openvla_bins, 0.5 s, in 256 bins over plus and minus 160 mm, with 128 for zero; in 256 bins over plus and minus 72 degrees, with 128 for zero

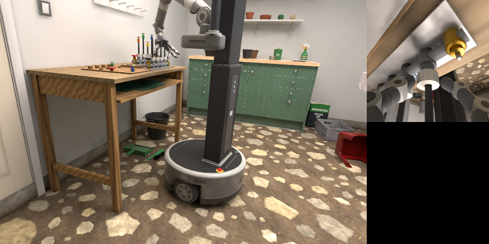R -161 -553 1833, 20 97 -14, 92 -13 38, 42, tips 0 -34 176, 30 121 160, 0 31 178, -30 122 160. Base. Camera 999, 5 -95 -32

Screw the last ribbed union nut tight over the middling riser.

128 128 128 128 127 128 57 128 131 128 128 128 128 128 125 128 128 128 128 128 128 128
